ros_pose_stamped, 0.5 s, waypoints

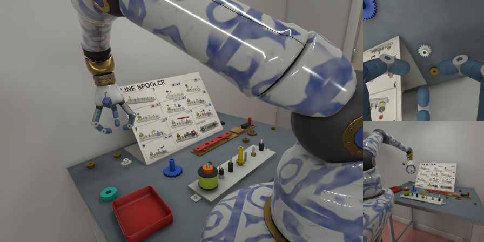R 594 -156 950, -2 -5 -100, 98 21 -3, 41, tips 0 -28 133, 24 14 132, -24 14 132. Base. Camera 131 288 1185, 43 -83 -35, -90 -43 -8
pose: {position: {x: 0.5945, y: -0.1556, z: 0.9499}, orientation: {x: 0.629, y: 0.777, z: -0.027, w: 0.008}}
gripper: {position: 0.0405}
thumb: {thumb_x: 0.0000, thumb_y: -0.0283, thumb_z: 0.1325}
index: {index_x: 0.0244, index_y: 0.0142, index_z: 0.1323}
middle: {middle_x: -0.0245, middle_y: 0.0141, middle_z: 0.1322}
base: {forward: 0.0000, left: 0.0000, turn_left: 0.000}

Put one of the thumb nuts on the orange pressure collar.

pose: {position: {x: 0.6712, y: -0.1975, z: 0.8724}, orientation: {x: 0.665, y: 0.746, z: -0.034, w: 0.013}}
thumb: {thumb_x: 0.0000, thumb_y: -0.0282, thumb_z: 0.1325}
index: {index_x: 0.0245, index_y: 0.0143, index_z: 0.1322}
middle: {middle_x: -0.0246, middle_y: 0.0141, middle_z: 0.1321}
base: {forward: -0.0001, left: 0.0000, turn_left: 0.000}
